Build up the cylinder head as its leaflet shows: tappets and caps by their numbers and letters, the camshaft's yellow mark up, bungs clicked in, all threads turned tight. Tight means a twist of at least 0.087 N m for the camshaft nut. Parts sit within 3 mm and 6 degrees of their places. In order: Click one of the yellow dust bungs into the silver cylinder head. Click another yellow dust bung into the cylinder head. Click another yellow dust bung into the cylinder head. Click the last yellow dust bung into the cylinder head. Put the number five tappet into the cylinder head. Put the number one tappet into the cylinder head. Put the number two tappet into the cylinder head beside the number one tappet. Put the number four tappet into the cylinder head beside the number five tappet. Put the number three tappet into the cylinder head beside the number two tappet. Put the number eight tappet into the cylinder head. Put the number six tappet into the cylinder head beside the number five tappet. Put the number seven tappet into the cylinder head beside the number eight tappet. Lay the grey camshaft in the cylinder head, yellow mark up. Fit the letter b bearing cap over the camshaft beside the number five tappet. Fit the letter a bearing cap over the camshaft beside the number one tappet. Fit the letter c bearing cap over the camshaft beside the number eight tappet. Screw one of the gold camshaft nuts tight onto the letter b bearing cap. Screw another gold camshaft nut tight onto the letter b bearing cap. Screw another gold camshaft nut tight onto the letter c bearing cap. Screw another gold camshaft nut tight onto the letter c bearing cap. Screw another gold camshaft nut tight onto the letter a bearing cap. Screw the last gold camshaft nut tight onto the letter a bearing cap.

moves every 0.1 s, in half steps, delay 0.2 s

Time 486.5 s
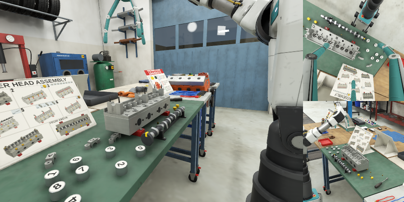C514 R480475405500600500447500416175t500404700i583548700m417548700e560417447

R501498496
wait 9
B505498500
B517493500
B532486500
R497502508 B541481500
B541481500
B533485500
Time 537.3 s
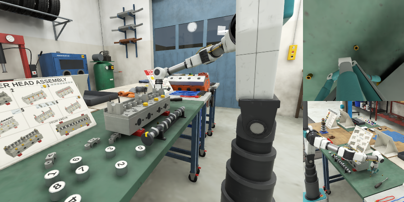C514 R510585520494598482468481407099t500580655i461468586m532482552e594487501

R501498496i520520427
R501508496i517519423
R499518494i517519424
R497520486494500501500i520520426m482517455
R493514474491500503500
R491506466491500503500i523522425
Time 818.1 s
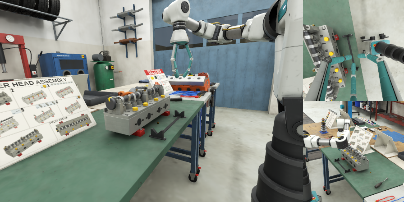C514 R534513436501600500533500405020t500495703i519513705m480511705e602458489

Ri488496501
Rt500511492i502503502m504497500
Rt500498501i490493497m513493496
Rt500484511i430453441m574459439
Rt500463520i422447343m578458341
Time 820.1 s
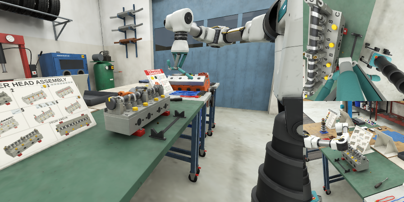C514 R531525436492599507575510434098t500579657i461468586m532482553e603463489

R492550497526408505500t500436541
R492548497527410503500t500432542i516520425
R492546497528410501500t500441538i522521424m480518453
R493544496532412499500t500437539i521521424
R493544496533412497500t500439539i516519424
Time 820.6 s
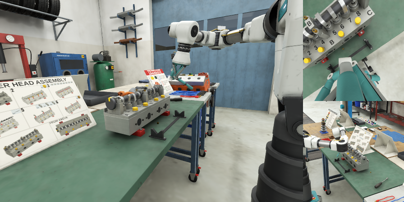C514 R529536437481597516598519499098t500579657i461468586m532482552e603466489

R493544496535412497500t500435542i520520427m480517452e500502500
R492544497537412495500t500435543i522521425
R495544497539414495500i517519423
R493544496542416491500t500435542i516519424
R493544496543418490500t500430543i520521426m482518454
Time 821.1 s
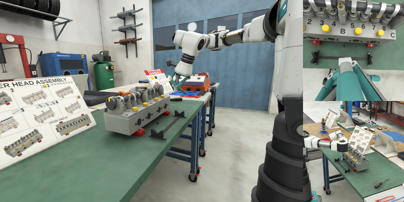C514 R526546437470592524578508563098t500579656i461468586m532482552e602467489

R492546497544418488500t500439539i519520426e480496494
R492546497546418487500t500434541i521521424
R492548497549420484500t500441537i520521426
R493550496551422483500t500437539i517520425
R492552497553424482500t500439539i516520425
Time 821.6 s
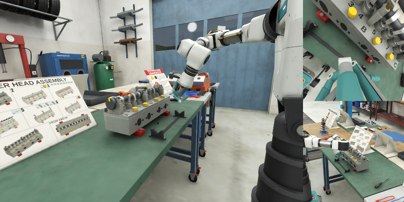C514 R524556438460586532527477594097t500579658i461468586m532482552e596468488

R491554499554424480500t500435542i520520427
R489558498555426478500i517519424e437498473
R489564498555430478500t500435542i520520427e428502467
R489570498555434478500i522521425e421510460
R492568497545446482500t500433542i523522425
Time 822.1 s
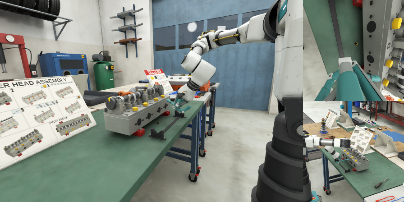C514 R521568438452578540470443576098t500579656i461468586m532482552e585468484

R497562498531466489500t500430543i519521426
R499546497516484494500t500438539i519520427
R501526498t500434541
Rt500441537i520521425
Rt500437539i519520426
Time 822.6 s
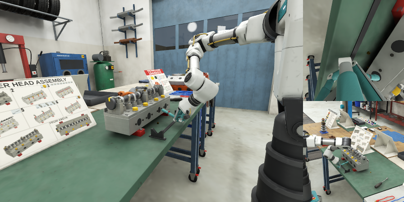C514 R520581439447572544444431546097t500579657i461468585m532482552e571472476

Rt500439539i521521425
Rt500436542i516519425
Ri517520425
Rt500436541i520520427
Rt500431542i517519424
Rt500438539i520520427
Rt500432541i522521425
Rt500438538i523521425
Rt500439539i519521426
Rt500436541i519520427
R502492494498498499500t500431544
R502482487496496495500t500430543i520521425
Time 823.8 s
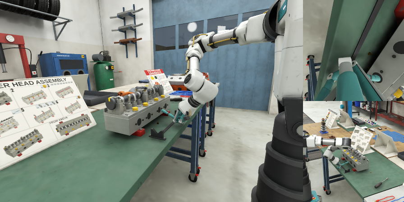C514 R519581439447572544444431546098t500579656i461468585m532482552e570473476

R499468480492494487500t500438538i520520426
R498458475488492478500t500432540i522521425
R497454472484490473500t500438538i516519425
R496452469480488468500t500439540i517520425
R496466469479488467500t500436541i520520427
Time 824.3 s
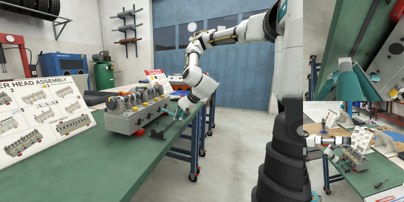C514 R520578436450577539439437547098t500579657i461468585m532482552e571467477

R495490471478486469500t500431543i517519424
R495520478476486470500t500440538i520520427
R496544488478486471500t500434540i522521425
R496552495481490478500t500431542i523521425
R497552498t500439539i519521426
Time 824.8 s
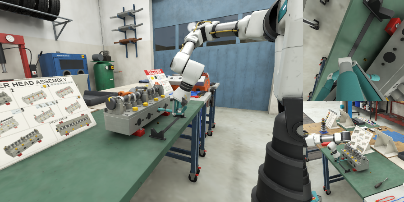C514 R520574429467591523422460548097t500579657i461468586m532482552e575456478

R498540499494496494500t500437540i519520427
R501522498t500439540
Rt500436542i520521425
Rt500436542i520519426
Rt500433542i522521425
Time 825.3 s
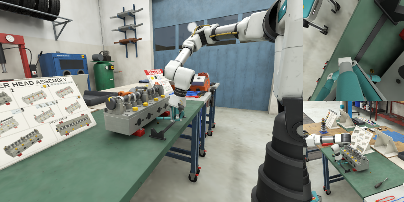C514 R520584428476596513416472547098t500579656i461468585m532482552e575461479

Rt500430543i516519425
R499504497t500438539i517520425
R499516497t500432541i520520427
R496520499t500438537i517519424e507528507
R491514503t500439538i520520427e512530508
R487506506t500433542i522521425e513524509
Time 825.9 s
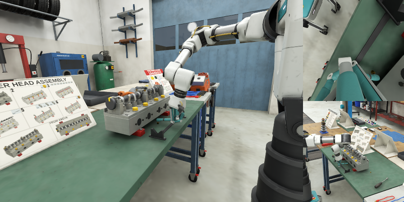C514 R520586428476596513416472547097t500578658i461468585m532482552e575461479

R491502503499500497500t500429545i523521425
R496504499498500496500i519521426
Rt500433541i519520427
Rt500417546
Rt500424545i520521425
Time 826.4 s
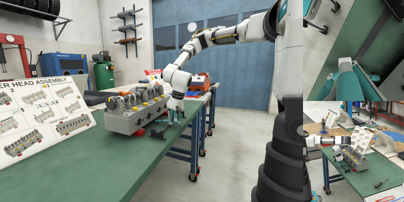C514 R518588429477596513416473547098t500579657i461468585m532482552e576466479

Rt500419547i520519426
Rt500416548i522521425
R506502494t500416549i516519425
R515502491t500412549i517520425
R523504486t500419546i520520427
R530506484t500422544i517519424
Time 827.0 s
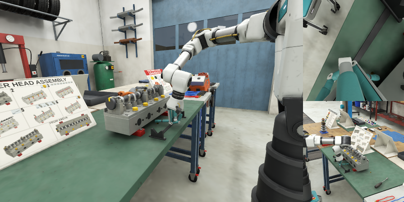C514 R518587429476596513416473547097t500578659i461468585m532482552e576465479

R530508484t500420544i520520427m482517455
R530508484t500422543i522521425
R526502486i523521425
R520494487t500419546i519521426
R513476492t500409548i519520427
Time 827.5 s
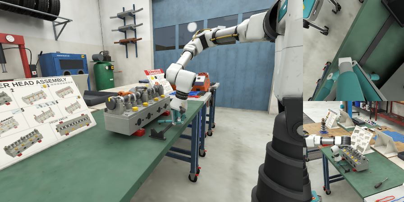C514 R522587427476596513416472547097t500578660i461468585m532482552e577466480

R508450495t500413547i522521425
R505444496t500417542i521521424
R502456497t500430535
Rt500435533i516520425
Rt500437534i522521424
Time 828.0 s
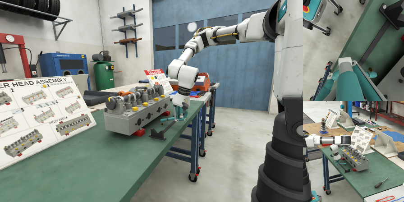C514 R525581426477597512416474547094t500574667i462468585m532482552e579462481

Rt500435538i517519425
Rt500438538i520519427
R501498510500504500500t500432542i522521424
R502496530500510500500t500439538
R504498560502518501500t500437539i522521425
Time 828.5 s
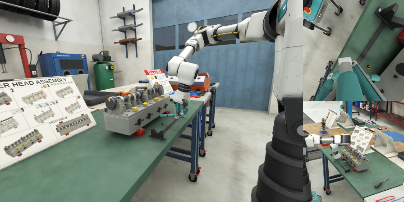C514 R525579426477597512416474547097t500579657i461468585m532482552e580461481

R505502587502526504500t500437540i519521426e560494525
R506516585502528504500t500435543i519520427
R505532558502520504500i522521425
R504536524t500433541i521521424
R501524506t500440537
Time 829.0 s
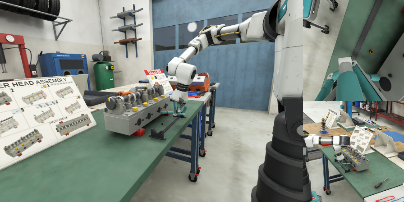C514 R526580440478596516424473559097t500578658i462468585m532482552e588460485

Rt500434540i516520425
Rt500441537i522521424
Rt500437539i517519425
Rt500439540i520519427
R499504497t500436543i522521424
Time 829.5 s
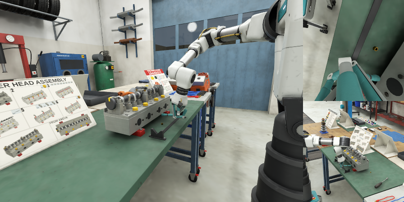C514 R526584442478596517426472561098t500579655i461468585m532482552e589463485

R499516497
R494520501t500436541i522521425
R486514510t500431542i519521426
R477504516t500438539i519520427
R472500520t500432541i522521425
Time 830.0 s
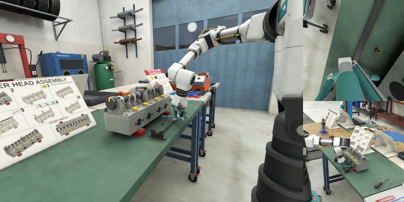C514 R525587443478596517426472561097t500578658i462468585m532482552e588464485

R471498522502500501500t500438537i521521424
R471500522503500502500t500439538
R469502522504500505500t500433541i516520425
R469504522506500506500t500423547i522521424
R469504522506500509500t500413549i517519425
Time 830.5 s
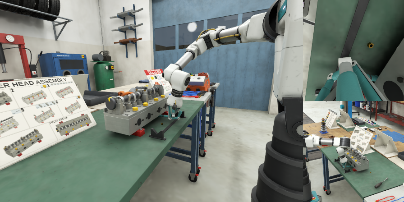C514 R520588448477596518426471560098t500579656i461468585m532482552e587465484

R470504524508500510500t500435540i520519427
R470502524t500433538i522521424
R470500524504500505500t500437536
R476500518502500501500t500438538i522521425
R485500509499500497500t500439539i519521426
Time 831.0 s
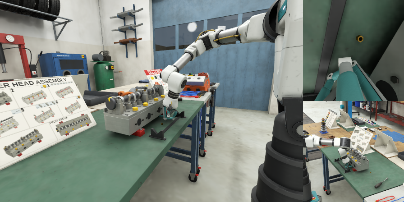C514 R512589453472594522428465559097t500578658i462468585m532482552e585466484

R494500501498500496500t500435542i519520427
R499500497t500435542
Rt500423546i520521425
Rt500413549i519519426
Rt500422547i519520427
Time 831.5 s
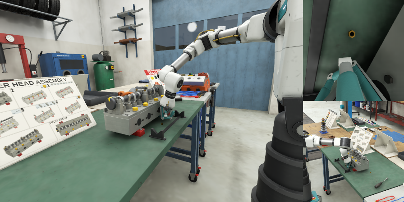C514 R510589455473594522427466559098t500579656i461468585m532482552e584466483

Rt500418547i522521424
R507504493t500411548i517519425
R517504485t500417546i520519427e502498501
R527504477496500495500t500418547i520520427e509504504
R536502471494500491500t500416546i522521425e521516509
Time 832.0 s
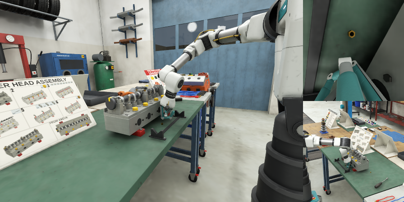C514 R510589455472593522428464559097t500578659i461468585m532482552e585466484

R539500470492500490500t500413547i520521427e527522510
R539500470490500489500t500414546i520520427e525520509
R536500474492500490500t500422541i519520427e517508507
R536496471492500490500t500421540
R536496471t500419541i520520425
